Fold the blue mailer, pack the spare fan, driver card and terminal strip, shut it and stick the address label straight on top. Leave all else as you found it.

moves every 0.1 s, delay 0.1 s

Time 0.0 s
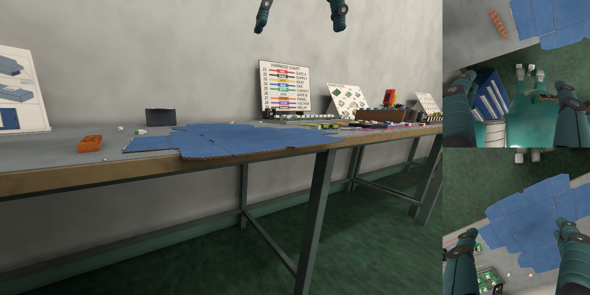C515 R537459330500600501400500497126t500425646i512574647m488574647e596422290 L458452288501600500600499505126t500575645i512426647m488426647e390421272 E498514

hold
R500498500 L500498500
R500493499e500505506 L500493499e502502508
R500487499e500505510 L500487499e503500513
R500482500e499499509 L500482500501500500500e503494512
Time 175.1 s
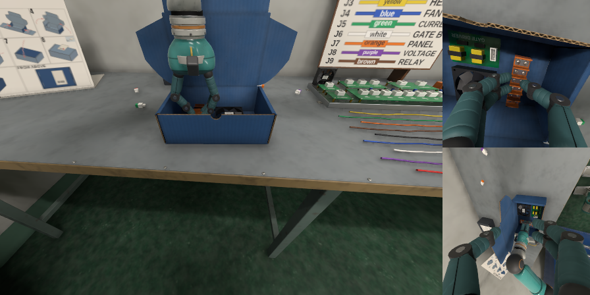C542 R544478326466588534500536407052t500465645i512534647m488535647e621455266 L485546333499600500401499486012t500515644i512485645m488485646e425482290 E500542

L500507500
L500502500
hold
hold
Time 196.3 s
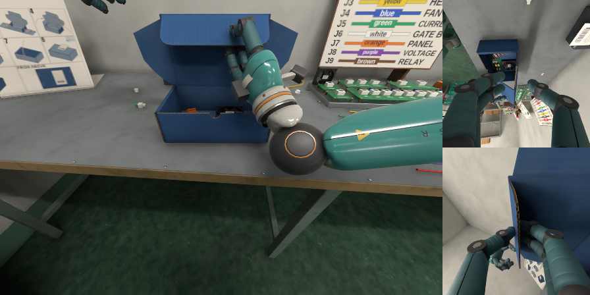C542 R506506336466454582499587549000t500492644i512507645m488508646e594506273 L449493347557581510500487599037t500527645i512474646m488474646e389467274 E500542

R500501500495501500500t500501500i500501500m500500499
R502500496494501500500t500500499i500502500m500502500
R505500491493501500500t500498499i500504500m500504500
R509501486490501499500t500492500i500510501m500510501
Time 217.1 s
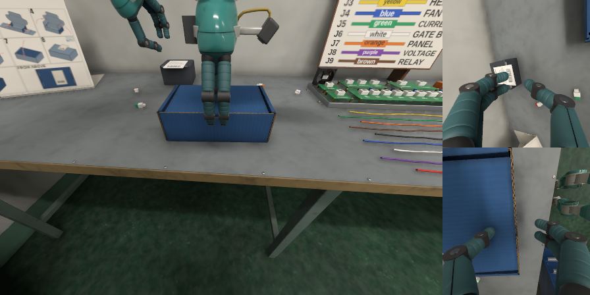C542 R498532317500600501497501400066t500456645i512539646m488539646e567455294 L456513378520577561476564427025t500522645i512479647m488479647e400474282 E500542

hold
Rt500506500
hold
R500494499t500507500i500498500m500498500
R501480501t500506500
R503471504499503501500t500506500i500493500m500493500
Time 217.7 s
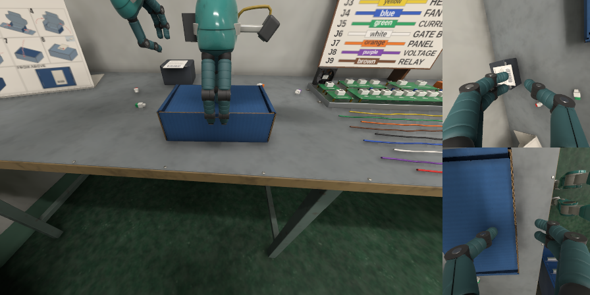C542 R499530316500600501497501400061t500461645i512538646m488538646e567455294 L456513378520577561476564427025t500522645i512479647m488479647e401474282 E500542

R506474504497509502500t500515497i500486498m500486498
R510484503496515503500t500505500i500495500m500495500 L500504501502500499500
R514492504495520505500t500504500i500497500m500497500e519497496 L500511504505500498500
R516498504494523506500t500508499i500493499m500493499e522500495 L500515507507500497500
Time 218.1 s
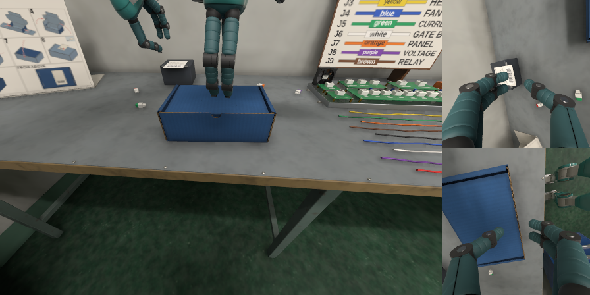C542 R502521318496600497481496402042t500470644i512529646m488529646e571451293 L456514378520575563477566429025t500522645i512479647m488479647e400474282 E500542

R516499505494523506500t500501500i500498500m500499500e523502495 L501515507509500497500
R515501506494524506500t500508499i500493499m500493499 L500516507509500497500
R515501508494524506500t500499501i500500501m500500501 L500516507509500497500
R515500510495524506500t500507499i500495499m500494499 L499514508509500497500
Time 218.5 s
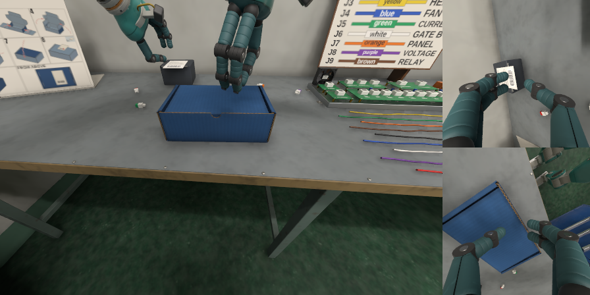C542 R508520320484598491449484415033t500475644i512525646m488525646e581451291 L456521382523566572480575437025t500522645i512479647m488479647e399481279 E500542

R515500510494523506500t500500501i500499501m500499501 L500516507509500497500
R515501512494523506500t500502501i500497501m500497501 L500516507509500497500
R515501514494524506500t500501501i500497501m500497501e517502493 L500516508509500497500
R516501515495524506500t500506499i500496499m500496499 L499512506507500498500
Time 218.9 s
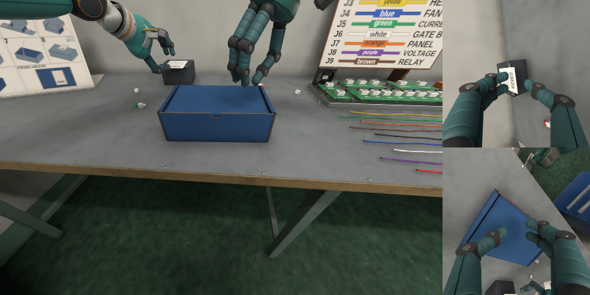C542 R514520325472596490425472440029t500477645i512523646m488523646e590454288 L456527385526555580483584448025t500522645i512479647m488479647e399489277 E500542

R516500516495524506500t500502500i500497500m500497500 L500506503504500499500
R516501517494523506500t500503500i500496500m500496500
R517502519494523506500t500502501
R518503520495523506500t500503501i500496500m500496500
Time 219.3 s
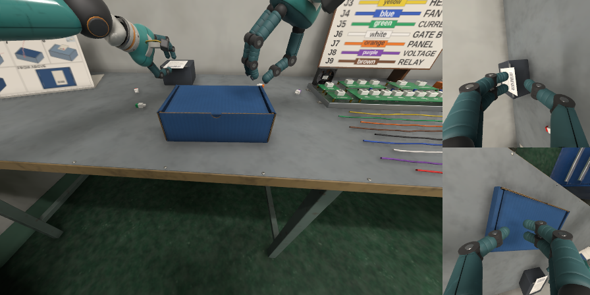C542 R521520332461592494412461472021t500481645i512519646m488519646e597456285 L456529386527550582484587453025t500522645i512479647m488479647e400493275 E500542

R518503521495524505500t500503500i500496500m500496500e510503494
R514502516496519504500t500504500i500496500m500496500e507500496
R507501508498509502500i500498500m500498500
Rt500508497i500495498m500495498
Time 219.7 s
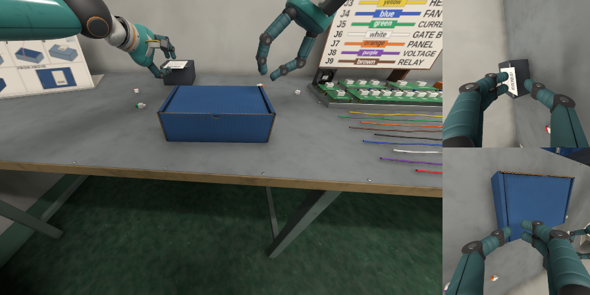C542 R527521340453589501412453502013t500484645i512514646m488514646e601457283 L456529386527550582484587452025t500522645i512479647m488479647e400493275 E500542

Rt500502500i500498500m500498500
Rt500505498i500495499m500496499
Rt500498502i500500501m500500501 L498504504500499500500
Rt500503499i500498499m500498499 L496511513
